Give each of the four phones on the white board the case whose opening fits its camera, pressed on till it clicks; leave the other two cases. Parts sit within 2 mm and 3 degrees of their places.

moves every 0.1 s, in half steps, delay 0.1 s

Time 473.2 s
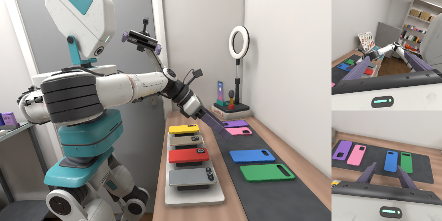C517 R550570386570571497495500400075e461516326 L482492431505518402410457487128e503549514

R557510417
R555516419500502500500
R553524424
R539536444
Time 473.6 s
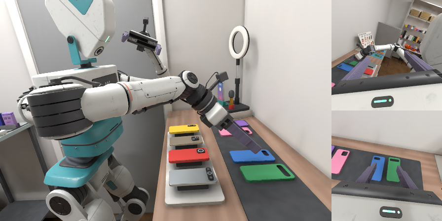C517 R563572368569572496495500400075e458520323 L482492431505518402410457487128e503549514

R524544467
R511540485e502510501
R503528497e502506501
R500514500
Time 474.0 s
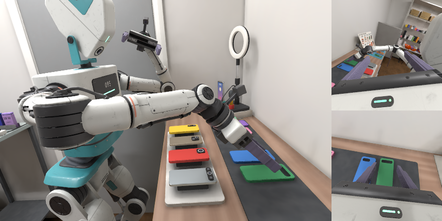C517 R569581359569572496494500400075e458524323 L482492431505518402410457487128e503549514

hold
hold
hold
R500510500
